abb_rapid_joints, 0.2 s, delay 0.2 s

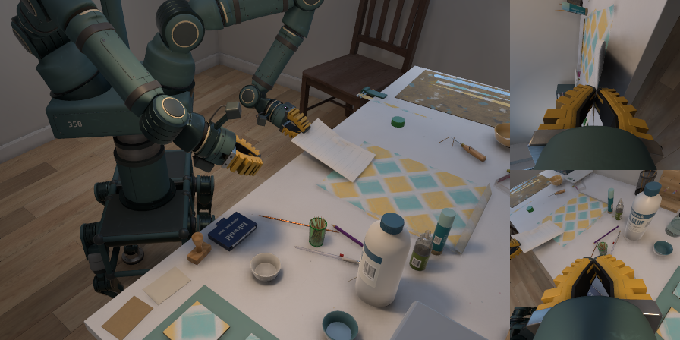R joints -35 67 -1 74 59 37 72, 536 334 233, -7 81 -58, 100 9 0, 0. L joints 106 56 10 140 -50 -93 59, 157 516 60, 64 72 -27, -18 -20 -96, 0. Torso joints 95. Camera 1222 278 731, -80 7 -60, 9 100 -1
T_ROB_R: MoveAbsJ [-34.7,66.7,-1.0,74.0,59.3,37.4,72.1], vmax, fine, tool0;
T_ROB_R: g_MoveTo 0.0;
T_ROB_L: MoveAbsJ [106.5,55.9,9.7,140.1,-50.3,-93.2,59.5], vmax, fine, tool0;
T_ROB_L: g_MoveTo 0.1;
Set_torso [95.5];

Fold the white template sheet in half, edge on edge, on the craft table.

T_ROB_R: MoveAbsJ [-34.6,66.7,-1.1,73.9,59.3,37.5,72.2], vmax, fine, tool0;
T_ROB_L: MoveAbsJ [109.0,27.1,26.8,145.7,-27.2,-52.9,68.5], vmax, fine, tool0;
T_ROB_L: g_MoveTo 0.5;
